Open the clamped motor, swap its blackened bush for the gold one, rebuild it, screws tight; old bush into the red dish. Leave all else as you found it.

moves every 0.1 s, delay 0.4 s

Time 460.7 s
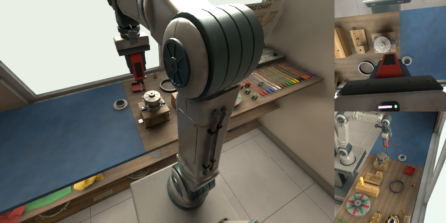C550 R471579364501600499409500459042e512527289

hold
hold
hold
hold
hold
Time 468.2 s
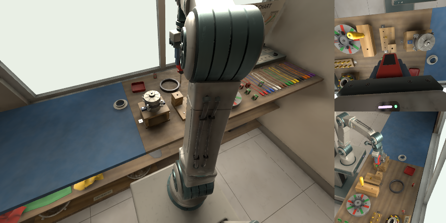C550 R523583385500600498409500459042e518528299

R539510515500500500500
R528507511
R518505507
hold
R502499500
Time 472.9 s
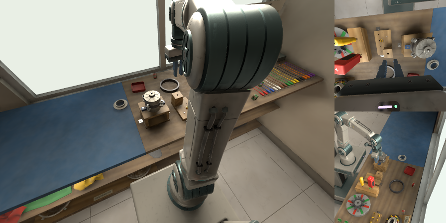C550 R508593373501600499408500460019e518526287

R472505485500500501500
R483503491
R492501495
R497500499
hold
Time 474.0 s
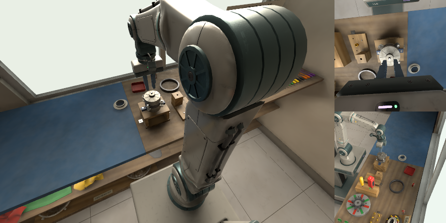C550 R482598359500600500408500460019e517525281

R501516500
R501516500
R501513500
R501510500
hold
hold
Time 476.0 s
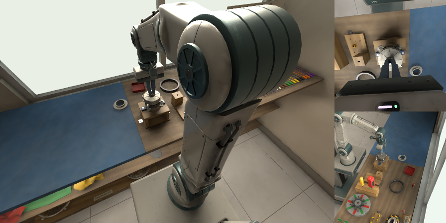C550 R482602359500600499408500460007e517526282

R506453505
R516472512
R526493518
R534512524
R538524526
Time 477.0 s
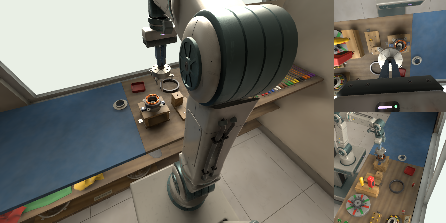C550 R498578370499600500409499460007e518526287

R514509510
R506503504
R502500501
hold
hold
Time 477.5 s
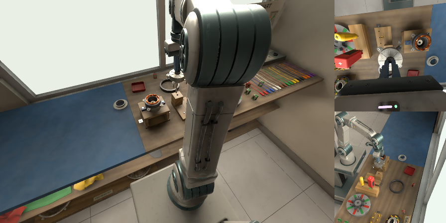C550 R514590381500600500408500460007e518527295

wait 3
R499504499
R498509499
R498511499
R499509500
R499505500
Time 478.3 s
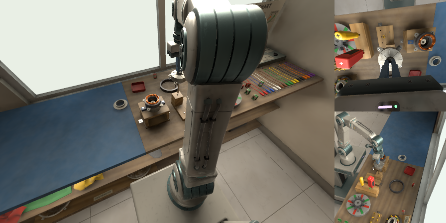C550 R515591382500600500408500461007e518527295

hold
hold
hold
R501505500
R501513499
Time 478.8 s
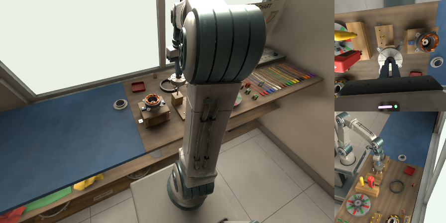C550 R514596382500600500408500461007e517528296

R500524499
R500531499
R500531500
R500525500
R500517499
R500511499
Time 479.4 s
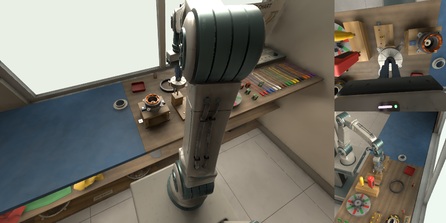C550 R514603382500600500408500461007e517528297

R500505499
hold
hold
R500503500499500500513
hold
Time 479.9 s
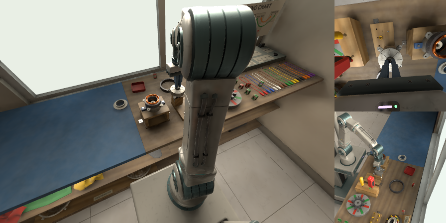C550 R514614382500600500408500461007e517528299

hold
hold
hold
hold
R500493500
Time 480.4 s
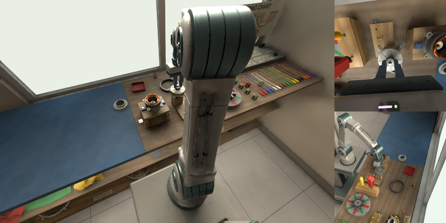C550 R514614382500600500408500461020e517528300

R498485499
R492479494
R483480488
R470486479501499500500
R460494472500499500540
R456498468500500500540
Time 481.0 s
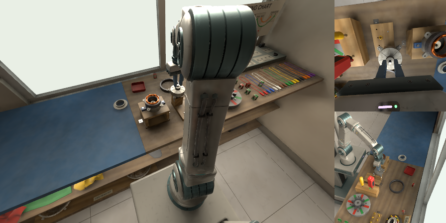C550 R514610382500600500408500461020e517528297

R456500469500500500540
R460499471500500501540
R465499475500500501540
R475500482499500500540
R484500489499500500540
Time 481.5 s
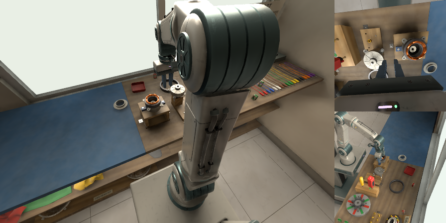C550 R494606368500600500408500460020e517526286

R493500496500500500535
hold
hold
hold
hold
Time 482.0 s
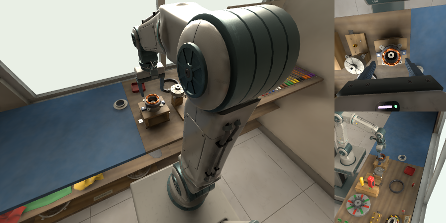C550 R482605359500600500408500460104e517526282

R501507500
R501517500
R500528500
R500532500
R500527500
R501518500
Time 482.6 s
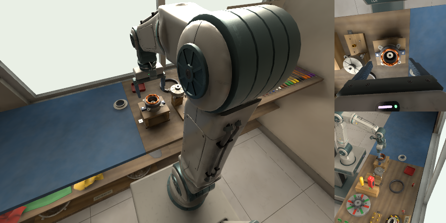C550 R482607359500600500408500460104e517526283

R500509500
hold
hold
hold
R500499500500499500460
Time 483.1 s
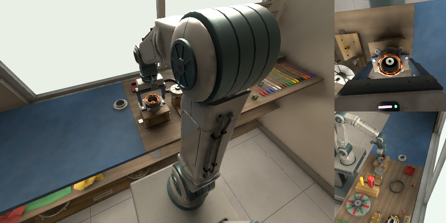C550 R482620359500600500408500460104e515526287

R500499500500499500460
R500500500500500500460
R500500500500500501460
R500500500500500501490
R500500500500500500490
R500500500500500500490
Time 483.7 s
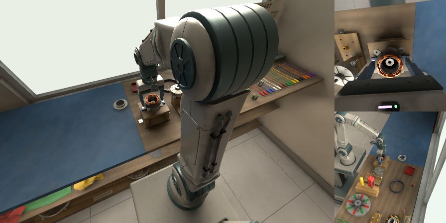C550 R482620359500600500409500459079e515526287

hold
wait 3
R500492500
R499483500
R492474498
R482472495
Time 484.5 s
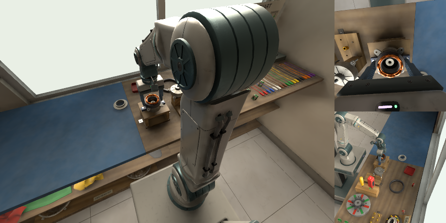C550 R482620359500600500409500459079e515526287

R467484491
R456499487
R449509484
R447511484
R448514484
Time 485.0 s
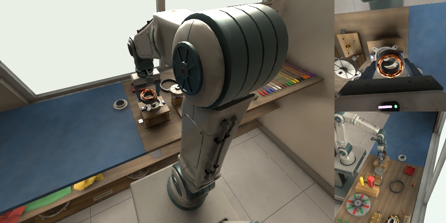C550 R475611358500600500409500460079e515526285

R450518485
R458528487
R468538490
R481546494
R491547497
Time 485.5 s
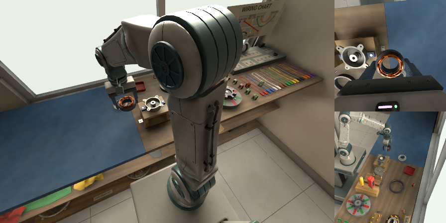C550 R449618350500600500409500459079e506528293

R498540498500500501500
R501529500
R502518500
R501512500
hold
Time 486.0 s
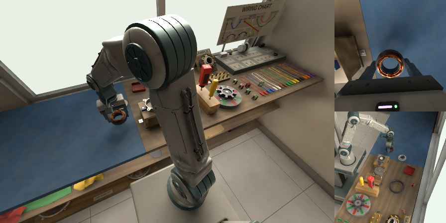C550 R439640347500600500409500460079e496533302

hold
hold
R501502500499500500523
hold
hold
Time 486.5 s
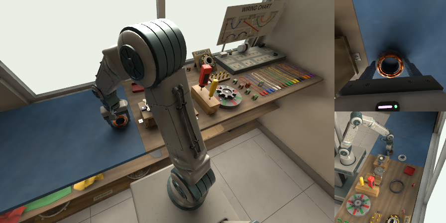C550 R439646347500600500409500459079e493534305

hold
hold
R500500500
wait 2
R500493500
R500484500
R500469500
R502458501
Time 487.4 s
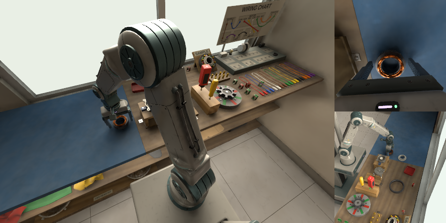C550 R439647347500600499409500459102e493534305

R508452503
R516454505500500500460
R528462509500500500460
R538472512500500500460
R546483514500500500469
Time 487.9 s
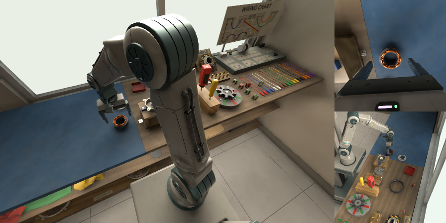C550 R440630347500600500409500459102e500531299

R549491515
R550495515
R549496515
R544496513
R537497511
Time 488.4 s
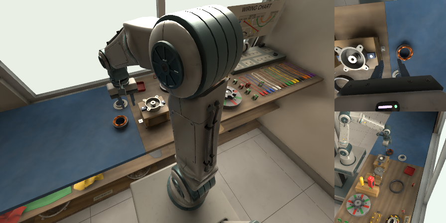C550 R460617353499600500409499459038e510527289

R526498507
R517499505500501499500
R508499502
hold
hold
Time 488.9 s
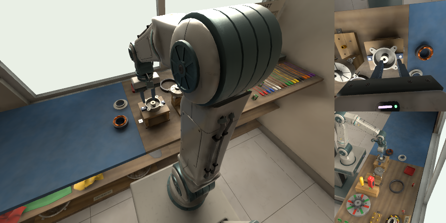C550 R480616359499600500409499459038e515526285

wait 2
R500505501
R500510501
R500515501
R500516501
R500514500
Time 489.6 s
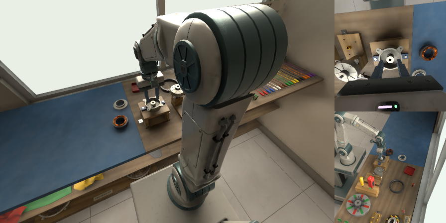C550 R482616359500600500408500460038e516526285

R500510500
R500505500
hold
R500500500
hold
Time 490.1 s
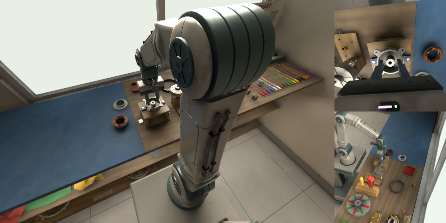C550 R482623360500600500408500460038e514526288

R500500500500500500462
hold
hold
hold
hold
hold
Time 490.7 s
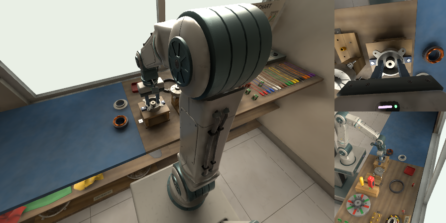C550 R482624360500600500408500460024e514526289

R500500500499500503500
R499500500497500506500
R499500499495500510500
R498500498493500513500
R497499498494500514500
R496499498495500512500
R497497499497500508500
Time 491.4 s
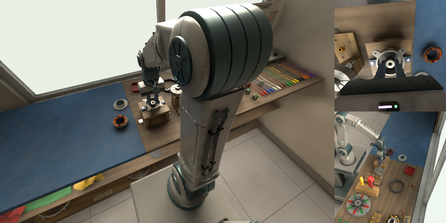C550 R482623360494600497409494460024e515526289

R498494499498500504500
R501489500
R503485501
R503486502500500499500
R501490501501500497500
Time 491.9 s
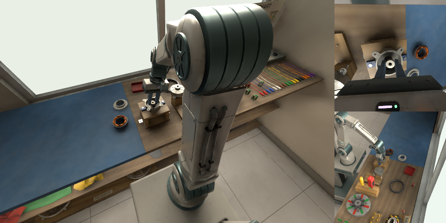C550 R481622360475596490412473461024e516527290

R500494500503500492500
R500495500505499488500
R500496501507499487500
R501496501507500487500
R501497500505500490500
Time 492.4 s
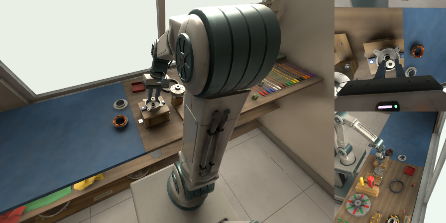C550 R482616360477597490411475461024e516526288

R500499500503500493500
R500500501
hold
hold
hold
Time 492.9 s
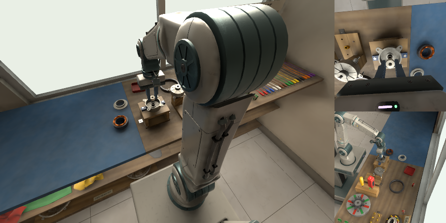C550 R482614360498600499409498459024e516526285

hold
R508502499
R518503498
R534505497
R546507496
R553509495
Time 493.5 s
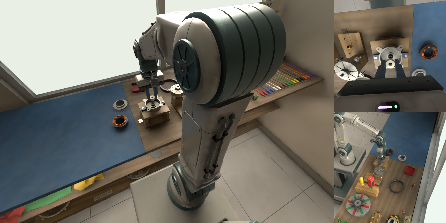C550 R483615360500600500409500460024e516526285

R554511495
R553517495
R549524496
R538535497
R525543497
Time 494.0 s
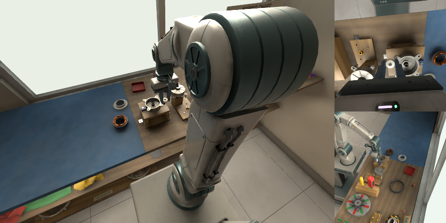C550 R506619358499600500409499460024e520525279

R513542498
R505535499
R501525500500500500500
R500516500
R500507499
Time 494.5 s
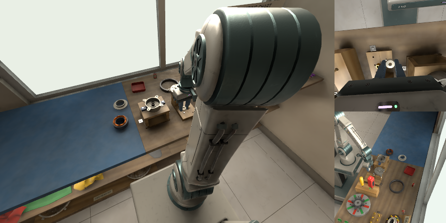C550 R523635356500600500408500460024e520526286

hold
hold
R499501500500500500510
hold
hold
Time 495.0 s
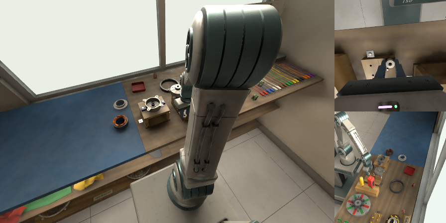C550 R523644356500600500408500460024e519527292

hold
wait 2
R500491501
R500480501
R498465501
R494454501
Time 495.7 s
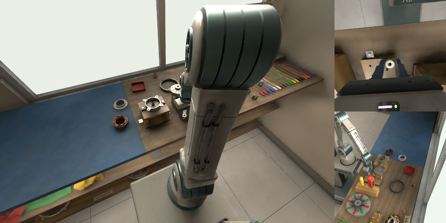C550 R523645356500600500408500460034e519527292

R482451502
R469457502500500500496
R456470504
R449481504
R445489505
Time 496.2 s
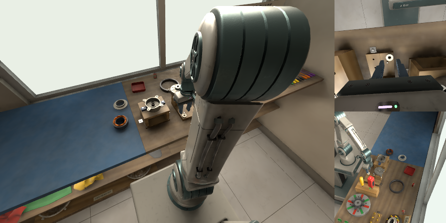C550 R521629357500600500408500460034e521525281

R445492504
R452497504
R462503503
R475513502
R485521501
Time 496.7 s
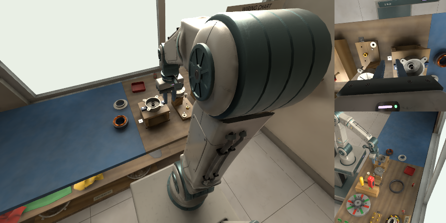C550 R497616358500600500409500460030e518525281

R494522500
R498517500
R500509499
hold
R501500500
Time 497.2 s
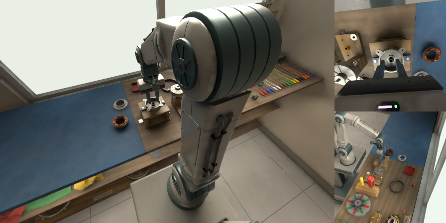C550 R482622360500600500409500460030e514526288

hold
hold
hold
R500500500500500500470
hold
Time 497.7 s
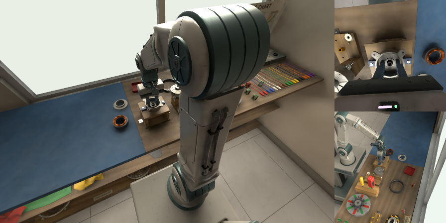C550 R482625359500600500409500460030e514526289

hold
hold
hold
hold
R500499500500498500500
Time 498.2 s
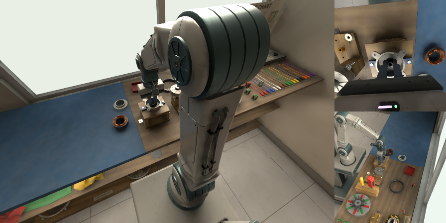C550 R482625359500600500409500460015e514526289

R500498500500495500500
R500497501500493500500
R500497501500491500500
R500496500500488500500
R500496500500485500500
R500496500500484500500
R500496500500484500500
R500496500500485500500
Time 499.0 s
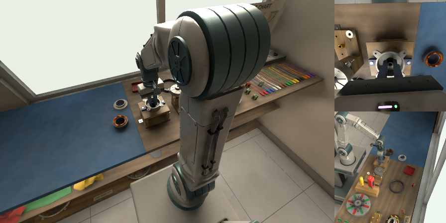C550 R482625359500600500414500450015e514526289

R500497500500487500500
R500497500500491500500
R500500500500495500500
hold
hold
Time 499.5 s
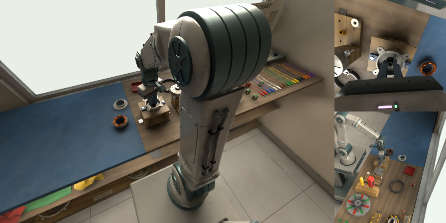C550 R482624360500600500431500428015e514526289

hold
R500492500
R500483501
R497475506
R493475514
R486489526
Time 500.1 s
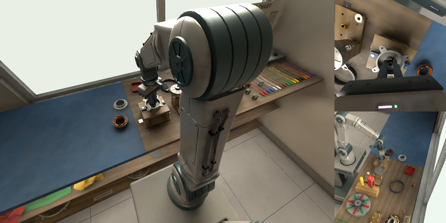C550 R482623360500600500435500424015e515526288

R480506537
R476517545
R475520547
R475521547
R475521548
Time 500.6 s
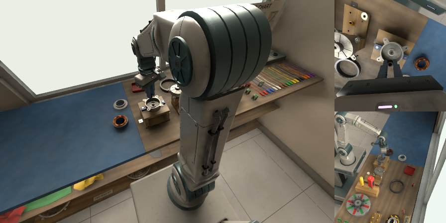C550 R477615370500600499435500424015e511528295

R475521548
R476521547
R476521547
R476520547
R477519543
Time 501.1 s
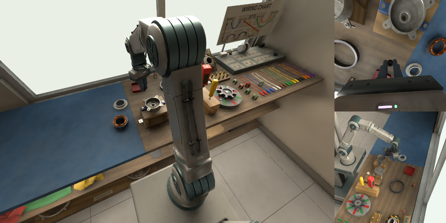C550 R466624392500600499436500424015e500539320

R480516537
R486511527
R492507517
R497503508
R499501502
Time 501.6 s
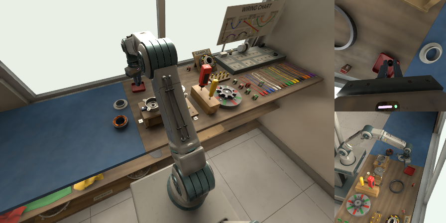C550 R454634415500600499436500424015e490558340

hold
hold
hold
R500506501
R501513502
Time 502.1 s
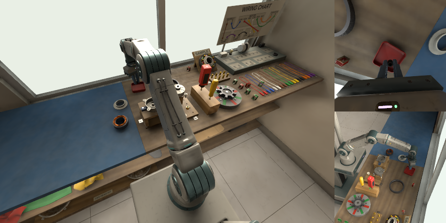C550 R450637421500600500436500423015e488563344

R501519502
R501519502
R500516501
R500512501
R500507500
hold
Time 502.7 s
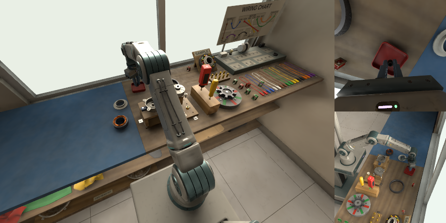C550 R450643422500600500436500424015e488565346

hold
R500502499500500500515
hold
hold
hold
hold
